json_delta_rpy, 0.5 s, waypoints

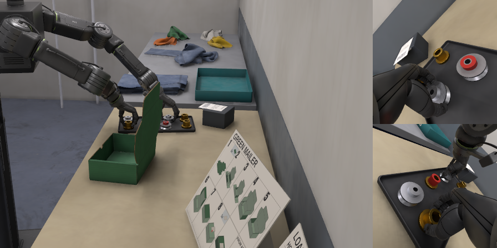R 460 108 25, 0 0 -100, 97 26 0, 24, tips 13 21 104, 18 58 105, 3 57 105, -11 51 102, -23 53 92. L 644 169 23, 0 0 -100, -97 26 0, 42, tips 13 -14 104, 18 -68 105, 3 -69 105, -10 -65 102, -23 -66 92. Base. Camera 402 -1900 787, 15 92 -36, 99 -15 2

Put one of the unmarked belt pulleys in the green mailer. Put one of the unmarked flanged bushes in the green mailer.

{"right": {"position": {"x": -0.1, "y": -4.3, "z": 24.3}, "rotation": {"roll": 0.1, "pitch": -0.1, "yaw": 0.5}, "grip": 0.11, "thumb": {"thumb_x": 2.0, "thumb_y": 18.2, "thumb_z": -5.0}, "index": {"index_x": -1.1, "index_y": -12.9, "index_z": -3.0}, "middle": {"middle_x": 0.9, "middle_y": -7.9, "middle_z": -2.0}, "ring": {"ring_x": 0.0, "ring_y": -0.2, "ring_z": 0.0}, "little": {"little_x": -0.1, "little_y": -0.2, "little_z": 0.0}}, "left": {"position": {"x": -2.8, "y": 0.6, "z": 24.1}, "rotation": {"roll": -0.1, "pitch": -0.2, "yaw": -0.3}, "grip": 0.34, "thumb": {"thumb_x": 1.8, "thumb_y": -27.2, "thumb_z": -7.9}, "index": {"index_x": -0.8, "index_y": 19.7, "index_z": -4.0}, "middle": {"middle_x": 1.2, "middle_y": 13.3, "middle_z": -2.8}, "ring": {"ring_x": -0.1, "ring_y": 6.0, "ring_z": -0.9}, "little": {"little_x": 0.0, "little_y": 3.9, "little_z": 0.0}}}
